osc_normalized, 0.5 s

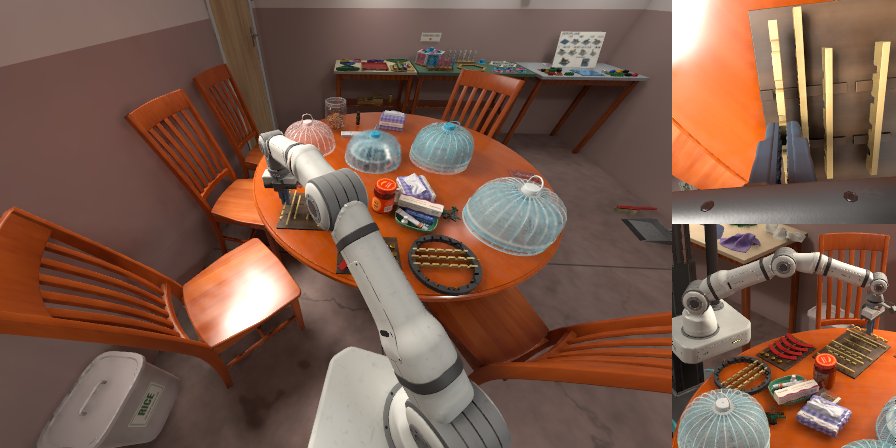R 562 520 47, 0 0 -100, 20 -98 0, 5. Camera 1 172 597, 66 18 -73, 26 -96 0

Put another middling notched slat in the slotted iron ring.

[-0.167, -0.666, 0.111, 0.067, 0.002, -0.468, 1.00]
